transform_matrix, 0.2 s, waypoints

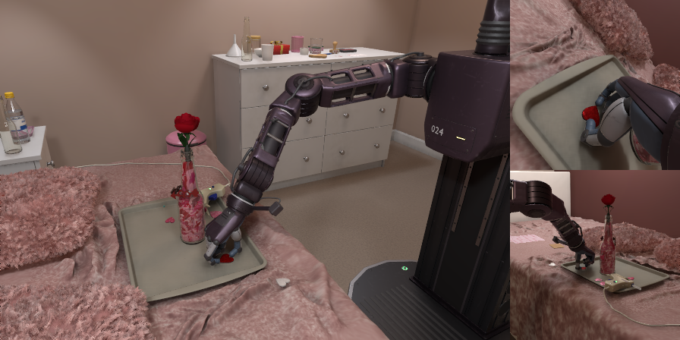R 647 -85 -2, 2 1 -100, 97 24 2, 15, tips 14 20 90, 14 58 91, 6 36 59, -9 34 53, -18 33 48. Camera 861 524 514, -39 -82 -42, -91 42 1
matrix: -0.238 0.971 0.015 0.647 0.971 0.238 0.006 -0.085 0.002 0.016 -1.000 -0.002; gripper: 0.015; thumb: 0.014 0.020 0.090; index: 0.014 0.058 0.091; middle: 0.006 0.036 0.059; ring: -0.009 0.034 0.053; little: -0.018 0.033 0.048

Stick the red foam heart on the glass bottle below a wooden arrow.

matrix: -0.238 0.958 0.158 0.646 0.971 0.235 0.041 -0.086 0.002 0.163 -0.987 -0.003; gripper: 0.000; thumb: 0.014 0.022 0.089; index: 0.015 0.053 0.090; little: -0.017 0.033 0.048
